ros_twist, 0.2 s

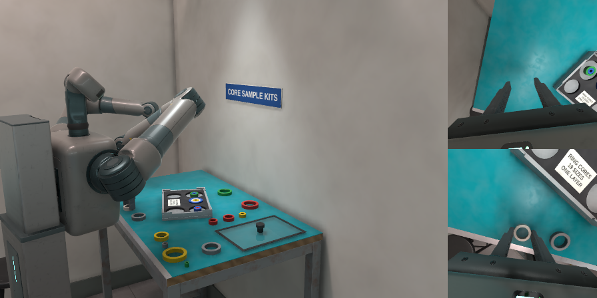R 309 181 24, 1 0 -100, -7 -100 0, 47. L 542 361 127, 0 0 -100, 26 -97 0, 64. Camera -435 -1243 612, 65 73 -22, 74 -67 -1

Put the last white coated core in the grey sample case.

right_twist: {linear: {x: 0.023, y: -0.030, z: 0.138}, angular: {x: 0.00, y: 0.00, z: 0.00}}
right_gripper: {position: 0.035}
left_twist: {linear: {x: 0.000, y: 0.000, z: 0.000}, angular: {x: 0.00, y: 0.00, z: 0.00}}
left_gripper: {position: 0.064}
